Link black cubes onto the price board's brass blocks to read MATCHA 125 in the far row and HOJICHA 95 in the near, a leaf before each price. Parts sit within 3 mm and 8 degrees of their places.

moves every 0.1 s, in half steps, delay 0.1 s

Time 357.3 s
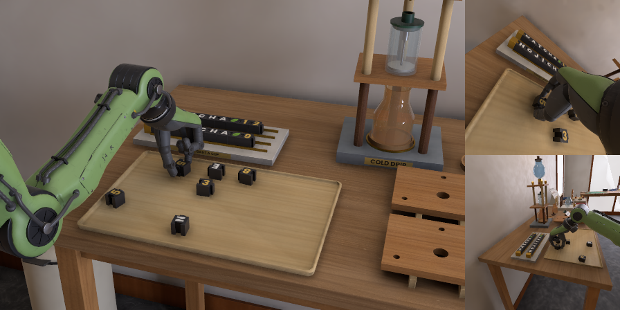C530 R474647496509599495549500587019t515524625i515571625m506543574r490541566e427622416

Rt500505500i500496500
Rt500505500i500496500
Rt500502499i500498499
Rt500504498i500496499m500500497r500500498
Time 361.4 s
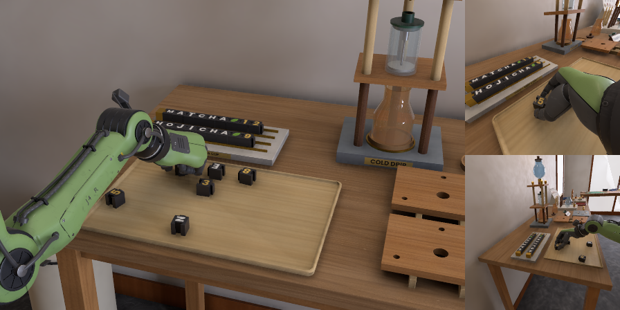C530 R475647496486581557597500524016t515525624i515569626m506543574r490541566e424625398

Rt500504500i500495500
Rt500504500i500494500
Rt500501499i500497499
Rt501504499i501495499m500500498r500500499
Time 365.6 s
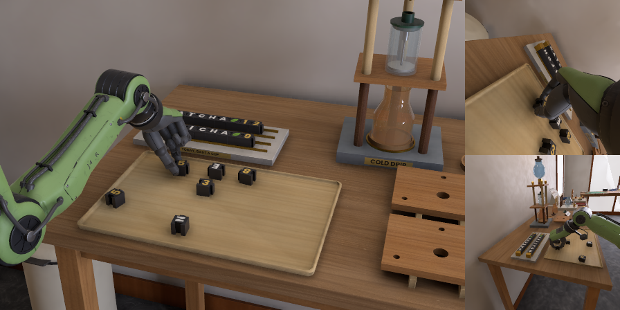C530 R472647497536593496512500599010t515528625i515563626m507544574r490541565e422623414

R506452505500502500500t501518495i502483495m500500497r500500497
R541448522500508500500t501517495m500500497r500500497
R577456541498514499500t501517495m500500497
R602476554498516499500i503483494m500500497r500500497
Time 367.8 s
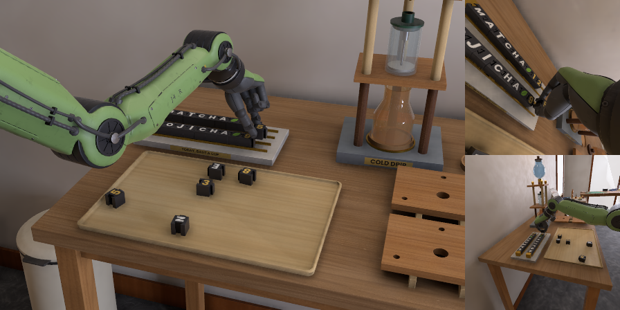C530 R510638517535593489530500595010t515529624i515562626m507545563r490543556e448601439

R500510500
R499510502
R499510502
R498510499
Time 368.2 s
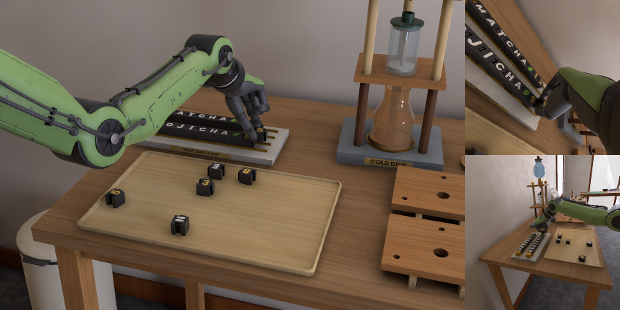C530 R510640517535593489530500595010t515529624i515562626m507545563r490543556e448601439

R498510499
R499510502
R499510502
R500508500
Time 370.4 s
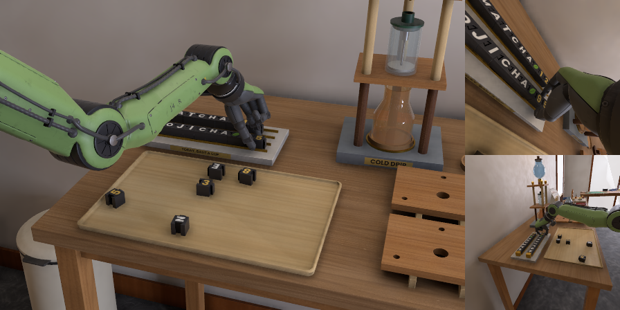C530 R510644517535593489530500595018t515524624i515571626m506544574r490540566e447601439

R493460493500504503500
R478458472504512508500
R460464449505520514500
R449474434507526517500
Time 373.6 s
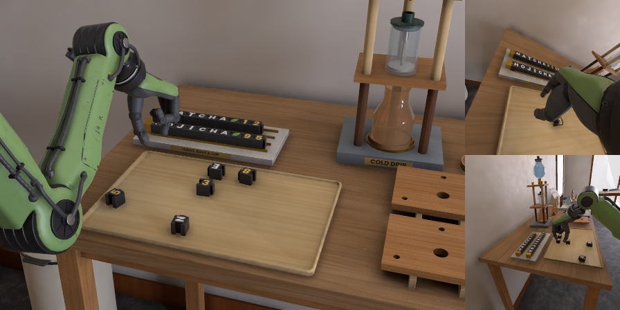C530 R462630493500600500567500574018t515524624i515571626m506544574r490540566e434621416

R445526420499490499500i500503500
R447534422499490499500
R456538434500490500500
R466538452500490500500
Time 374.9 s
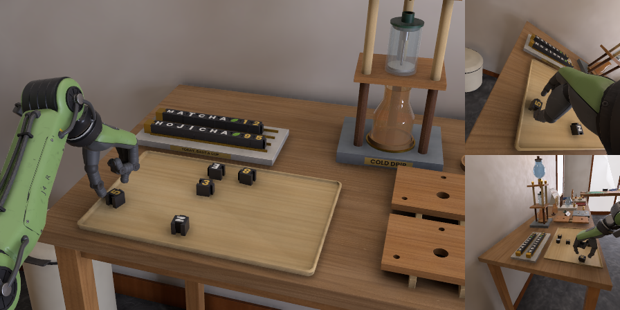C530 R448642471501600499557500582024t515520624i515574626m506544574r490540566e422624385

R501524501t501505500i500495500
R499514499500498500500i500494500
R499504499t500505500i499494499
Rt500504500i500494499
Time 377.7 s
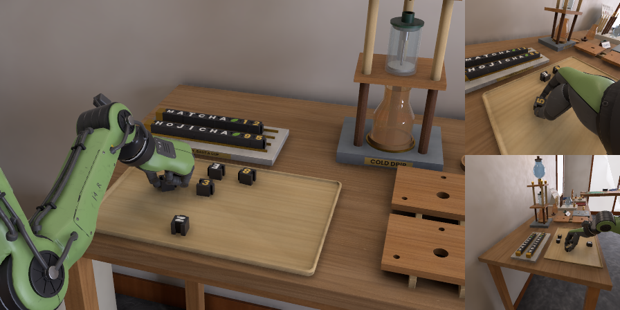C530 R470647483488589543596500527014t515527625i515567626m506544569r490541561e437620383

R500500500500500500500t500497500i500504500
Rt500496500i500504500
Rm500500501r500500501
R500500500m500500502r500499503
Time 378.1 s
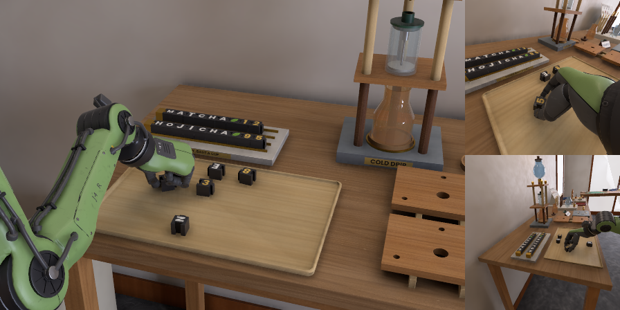C530 R470648483488589543596500527019t515523625i515571626m506544569r490541562e437620383

hold
Rm500500502r500499503
R499500501497498500500t500497500i500503500m500500502r500500502
R499498504482488493500t500496500i500504500m500500502
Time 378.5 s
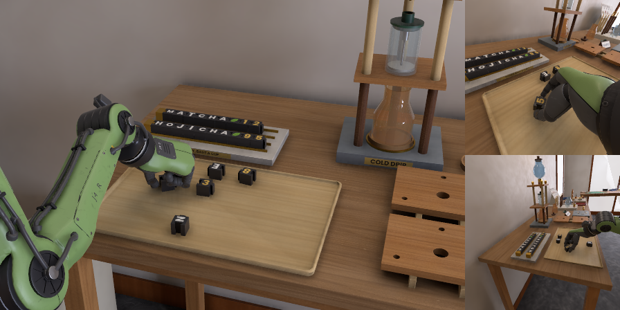C530 R470648483488589543596500527021t515522625i515572626m506544571r490540565e437620383

R497496508463476486500m500500502
R496496510452456477500m500500502
R494496511448438470500
R493496510452426466500
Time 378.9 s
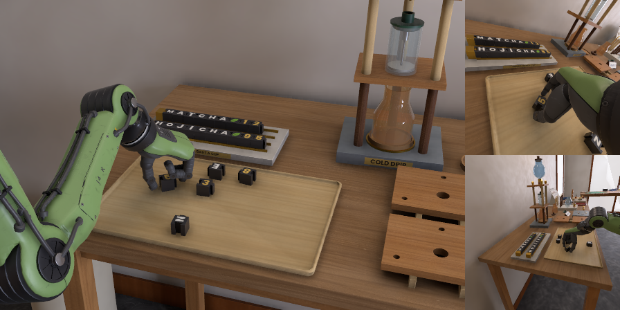C530 R470648483493599515587499550026t515518625i515575626m506544573r490540566e436622392

R492498506460420463500
R490500501467418459500
R489500500474418455500t501502500i500499500
R487502499483424455500t501506499i500494499m500500499r500500499
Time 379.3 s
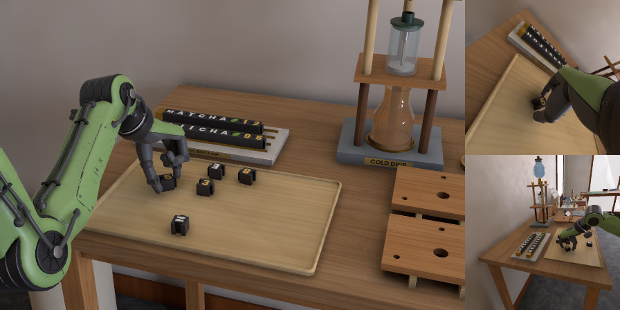C530 R469647483522597490544500590027t515518625i515576626m506544574r490540566e434623399

R489504497490430453500t501503500i500497500m500500501r500500501
R490504496494442458500t500505499i500495499m500500499r500500499
R493504496497458466500t500499500i499500500m500500501r500500501
R496502499500478480500
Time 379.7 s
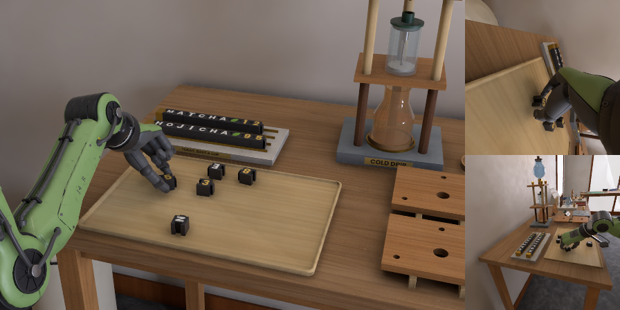C530 R468647483554584501498500600019t515523624i515571625m506544574r490540566e429624391

Ri500501500
hold
R500500500500500500500
Rt500504500i500497500
Ri500496500
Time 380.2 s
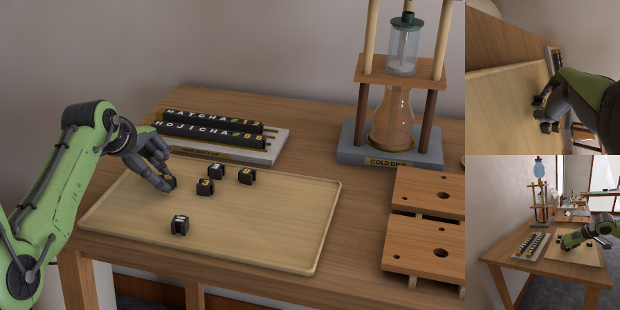C530 R468647483559581505491500600022t515521624i515572625m506544574r490540566e428624388

Rt500504500
Rt500504500i500496500
Ri500496500
Rt500503500i500496500
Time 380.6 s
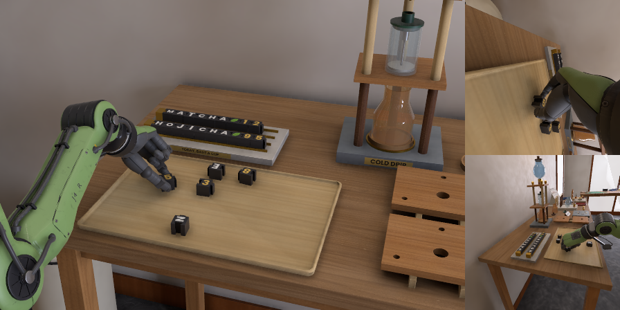C530 R468647483559581505491500600014t516526624i515567625m506544574r490540566e428624388

Rt500503500i500496500
Rt500499500i499500500
Rt500503499i500496499m500500499r500500498
Rm500500497r500500497
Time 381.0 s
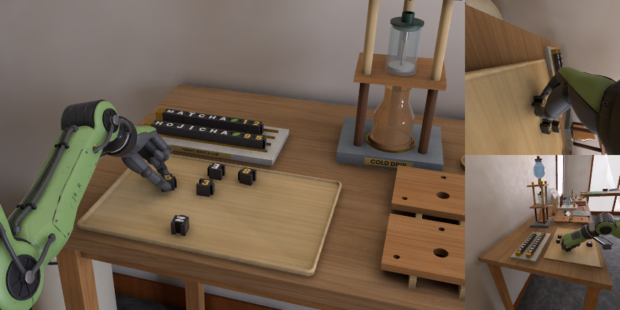C530 R468647483559581505491500600013t516527624i515566626m506544574r490540566e428624388

R499500501500502503500t500505499
R501498501500514511500m500500497r500500497
R503498503500528523500m500500497
R504498504501538530500i501496499m500500497r500501498
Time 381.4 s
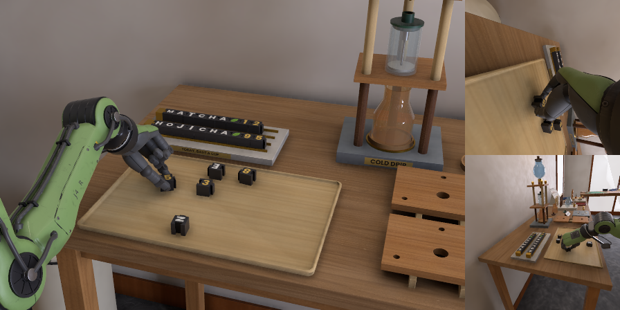C530 R468647483554584501498500600011t516528624i515565625m507544571r490540563e428624390

R506498503503544531500r500501498
R506500503504542530500
R504500501506534523500t500502500i500497500
R503500500503520511500t500501500i500499500r500500501
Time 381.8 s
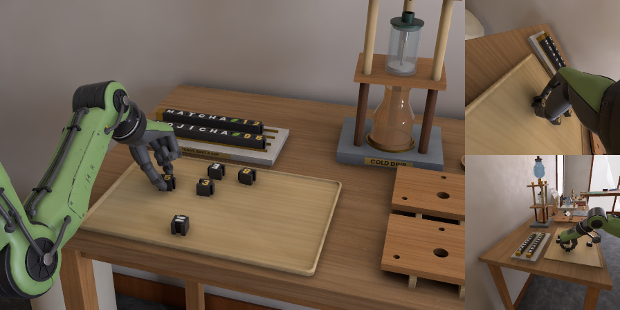C530 R469647484533594491528500596011t515528624i516564625m507544569r490541561e431624397

Rt500499500i500501500
Rt500498500i500502500
R500500500500500500500i500502500
hold
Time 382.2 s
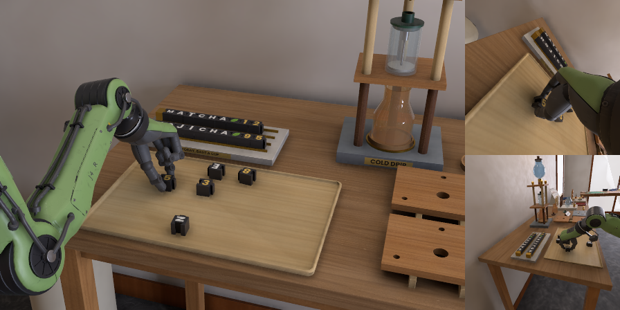C530 R469647483529595490533500594013t515527624i515566625m507544569r490541562e432623398

Ri500502500m500500502r500499502
Rt500499500m500499503r500499503
R499500501500496497500t500498500i499502500m500499504r500499503
R492498500499482490500m500500502r500500502
R486498500496472484500i500501500m500500502r500500502
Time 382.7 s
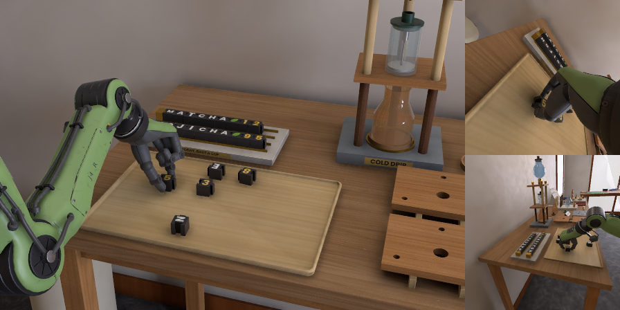C530 R469647484530595490531500595016t515525624i515569625m507543572r490540565e432623398

R489498500496478487500i500501500m500501502
hold
R499500501
hold
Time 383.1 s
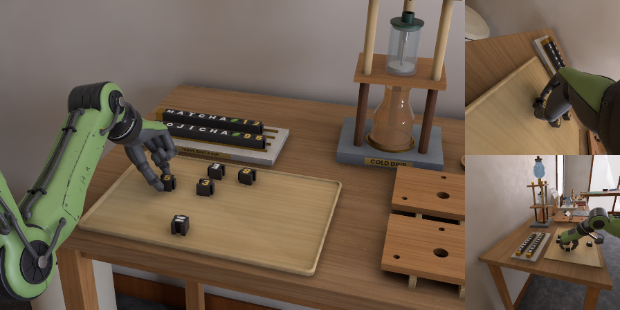C530 R467647484538592492519500598018t515524624i515570625m507544574r490540566e430624396

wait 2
Rt500504500i500495500
hold
Rt500504500i500494500
Rt500504500i500494500
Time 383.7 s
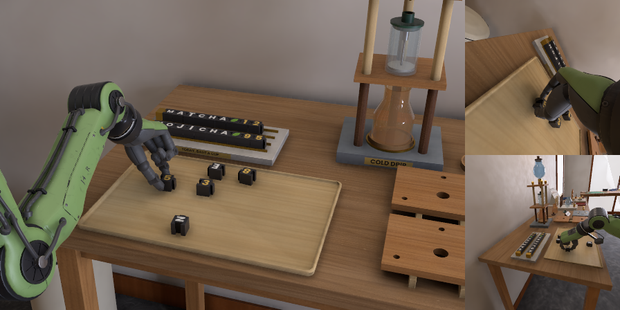C530 R467647484538592492519500598013t515527624i515566626m507544574r490540566e430624396

Ri500494500
Ri501496498
Rt501509497i502491496m500500498r500500498
Rt502516495i503486495m500500497r500500497
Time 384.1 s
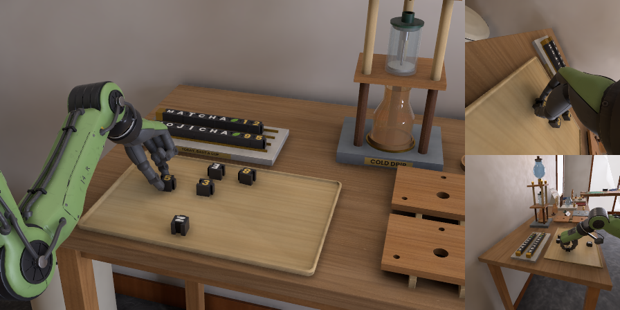C530 R467647484538592492519500598011t515528625i515563625m507544574r490540566e430624396

R500488500i502486496
R500464500500504500500m500500497r500500497
R514450517500508500500m500500497r500500497
R541452544500510500500m500500497
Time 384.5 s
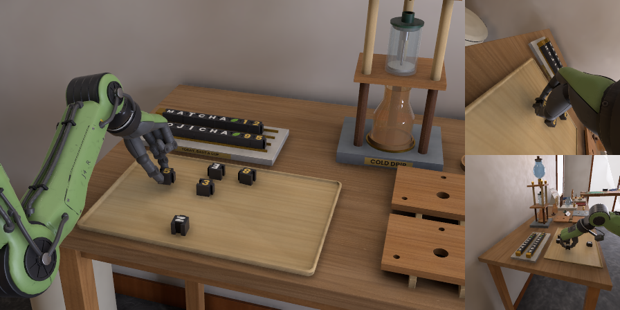C530 R467642484538592492521500598009t515529624i516563625m507544570r490540562e431624397

R567464569499512499500m500500497r500500497
R582484582499510499500
R588496587500508497500m500500497r500501497
R588498587500506497500
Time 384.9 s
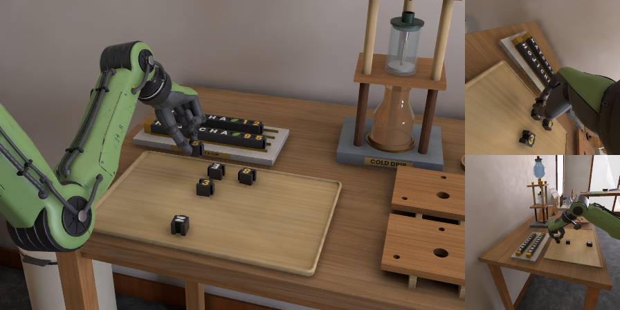C530 R482636499538592488528501596009t515529624i515563625m507544567r490540559e439620414

R589498589m500500497r500501498
R589500589500502497500
R588502585
R578502575m500501498r500501499
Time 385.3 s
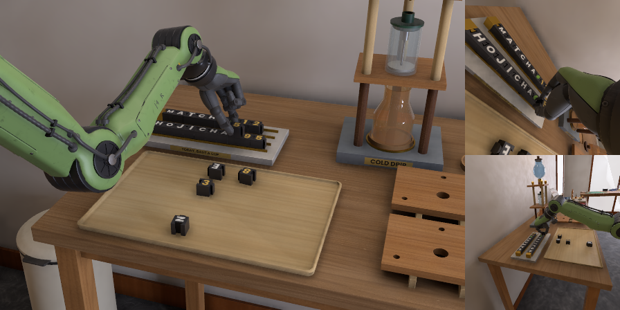C530 R501636518538592486531501595009t515530624i515563625m507544564r490541557e446609434

R562504562503498497500
R548508548503496497500
R530510530
R513506513
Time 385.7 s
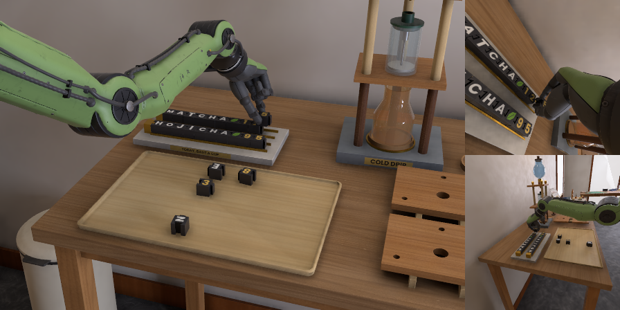C530 R514637530539591487530501595010t515530624i515563625m507545562r490542556e452595449

hold
hold
R500500500
R501502501
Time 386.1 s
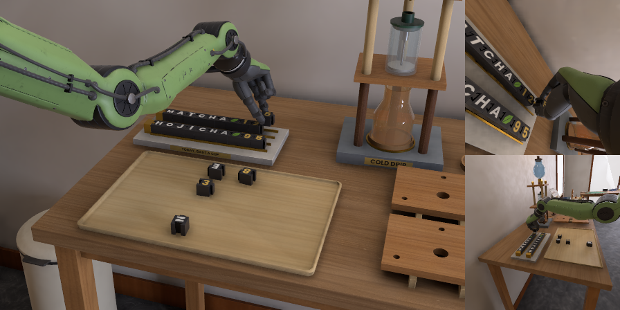C530 R515637531539591488529500596010t515530624i515563625m507545562r490542556e452593451

R503502503
R501504501
R501506501
R500510500
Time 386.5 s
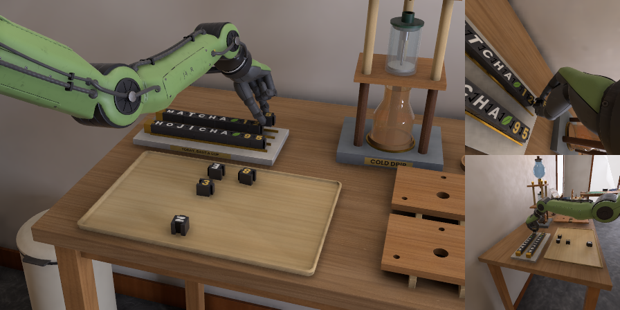C530 R515638531539591488529500596010t515530624i515563625m507545562r490542556e453592452

R499510501
R497510500
R497510500
R499510499
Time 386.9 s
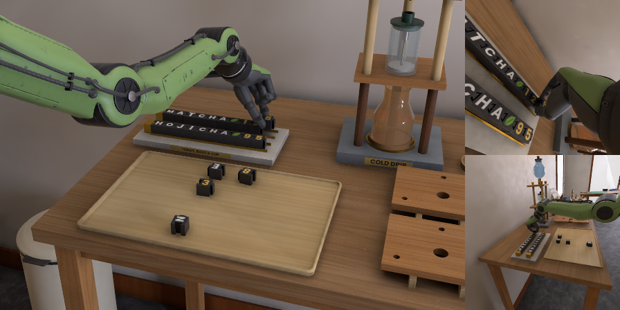C530 R515640531539591488529500596010t515530624i515563625m507545562r490542556e452592452

R499510499
R499510501500500500500
R499510501
R499508501500500500500
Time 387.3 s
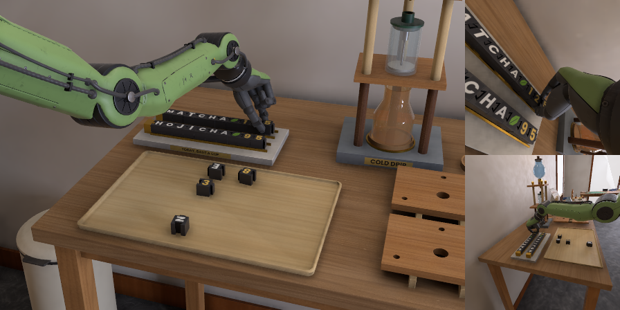C530 R515643531539591488529500596010t515530624i515563625m507545562r490542556e452593452

R499510499t501513497i502487496r500501500
Rt501506499i501494499
Rt500499500i500501500r500499500
Rt500498500i500502500r500499500
Rt500497500i500503500
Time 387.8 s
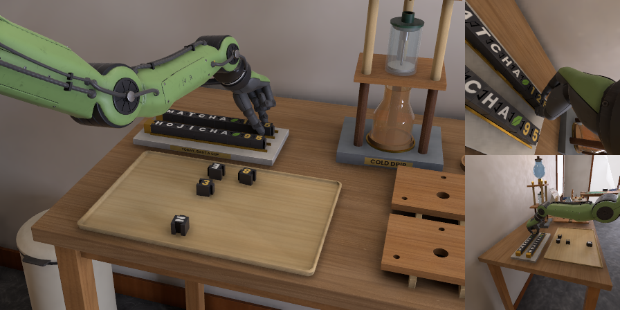C530 R515644531539591488529500596011t515529624i515564626m507545562r490543556e452592452

R500502500t500496500i500503500
Rt500497500
Ri500503500m500499505r500499504
Rm500499506r500499505
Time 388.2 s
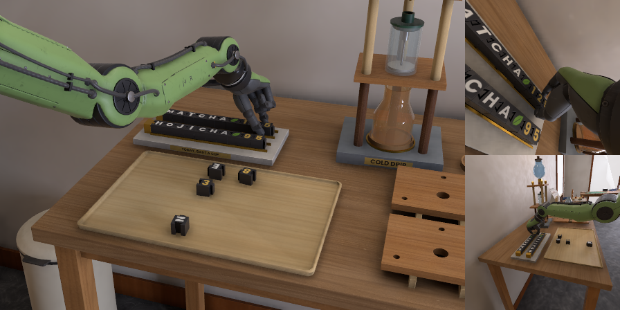C530 R515644531539592488529500596017t515525624i515568626m507545562r490542556e452593452

Rr500499505
Rm499500506r500499506
Rm499500506r500499505
Rm500500502
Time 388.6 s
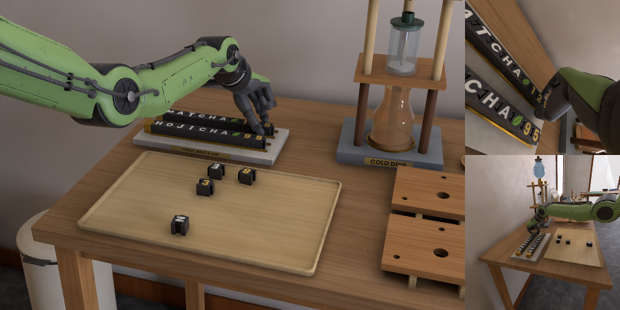C530 R515644531539592488529500596018t515524624i515570626m507544569r490541562e452593452

Rm500500502
R500486500m500500502r500500501
R500466500500502500500t500498500i499501500m500500502
R508448489503508500500t500489500i499510500
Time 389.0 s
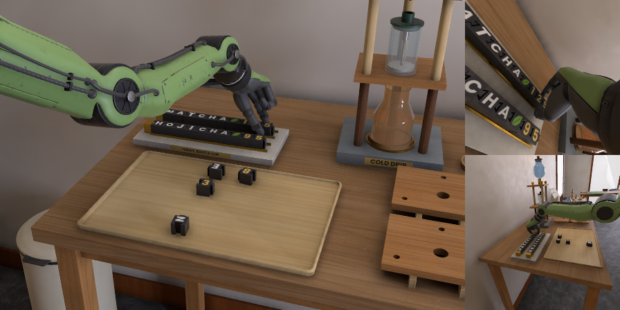C530 R515643531539591488529500596018t515524624i515570626m506544573r490540566e452593452

R520436472504514499500t500489500i499511500m500500501
R528434460506516497500i500509500
R531442458506516497500
R528454463506516497500
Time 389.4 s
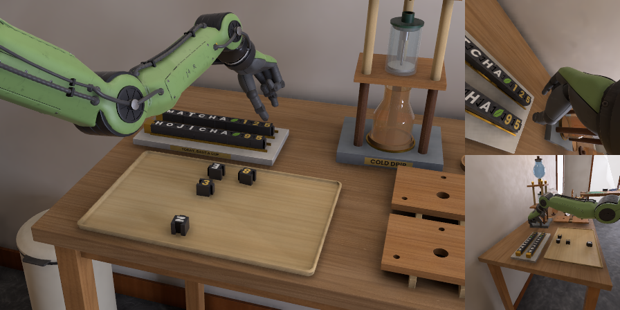C530 R518631526539591488537497593033t515514624i514580626m506544574r490540566e455595447

R523466472504512499500
R514480483501508499500
hold
hold
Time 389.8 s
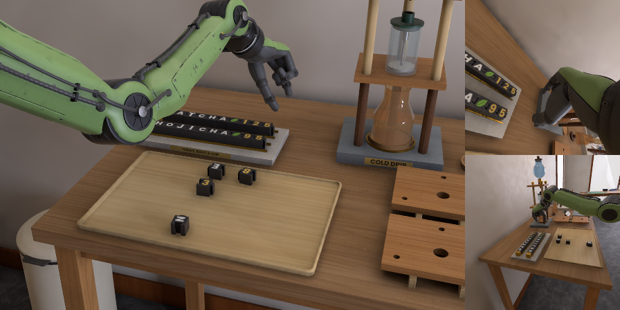C530 R523623520539591488545493589034t515513624i515581626m506544574r490540566e458595443

hold
R500500500500500500500
hold
hold
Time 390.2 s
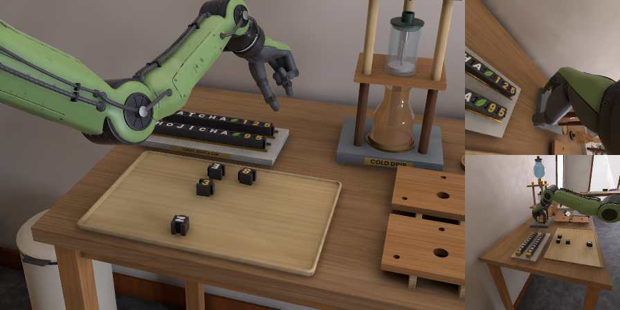C530 R523623520538591488545493589034t515513624i515581626m506544574r490540566e458595443

hold
hold
hold
hold
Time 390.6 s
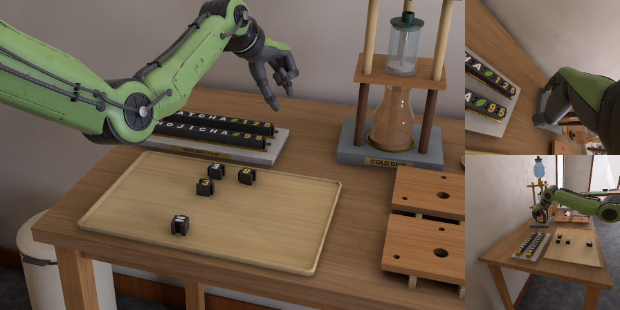C530 R523623520538591488545493589034t515513624i515581626m506544574r490540566e458595443

done
